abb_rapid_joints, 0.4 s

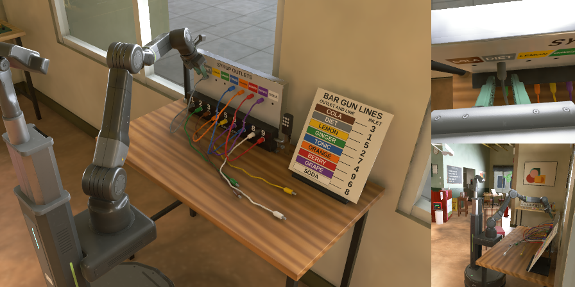R joints -26 40 52 -15 61 31, 739 211 231, 50 0 -86, 0 -100 -1, 27. Torso joints 334. Base. Camera -513 -1095 1061, 59 58 -56, 70 -72 0
MoveAbsJ [-26.3,40.3,52.1,-14.7,60.6,30.8], vmax, fine, tool0;
g_MoveTo 27.0;
Set_torso [334.4];
Set_base [0.0,0.0,0.0];

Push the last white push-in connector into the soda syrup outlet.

MoveAbsJ [-23.4,30.0,67.4,-16.3,56.6,33.6], vmax, fine, tool0;
Set_base [0.2,0.0,0.0];
